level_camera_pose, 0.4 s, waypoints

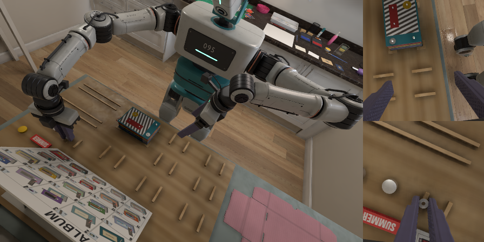R -292 656 349, -1 100 0, 97 1 -24, 16. L 150 521 386, -30 94 17, 48 -1 88, 109. Camera 684, 18 78 59, 97 -23 0
R427664337499600500597501476016 L538630347470594517548499588109

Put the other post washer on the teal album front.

R433655339499600500598501482000
